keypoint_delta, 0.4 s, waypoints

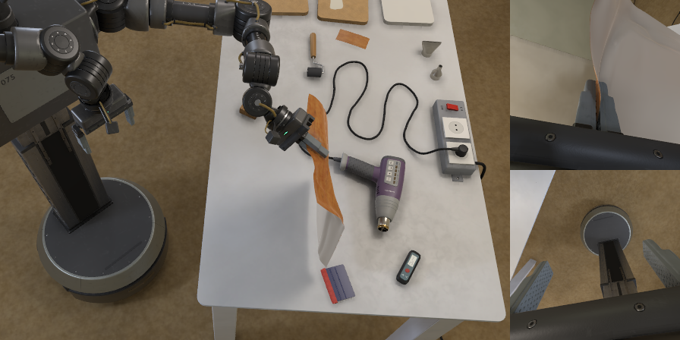R -290 1061 696, 0 100 0, -74 0 -68, 110. L 220 1144 707, 80 40 -45, -44 90 0, 2. Camera 1543, 4 87 50, 100 -5 0

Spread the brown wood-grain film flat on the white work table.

R501500501500499500500499500 L518499544497508503494517503
